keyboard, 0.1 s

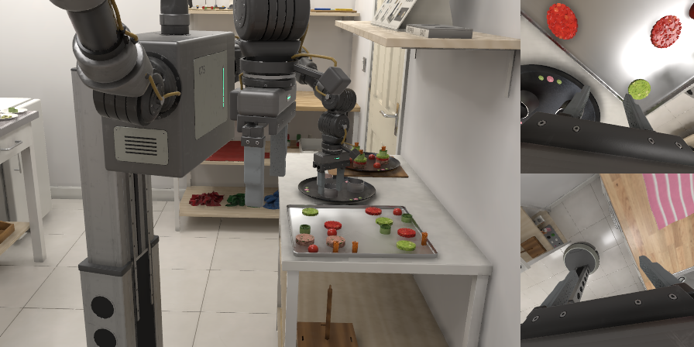R 12 219 657, 0 100 0, -25 0 -97, 110. L 229 569 1633, 0 100 0, -86 0 -52, 60. Base. Camera 1521, 0 30 95, 100 -2 0

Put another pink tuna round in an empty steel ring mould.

L> a2 f1 s23
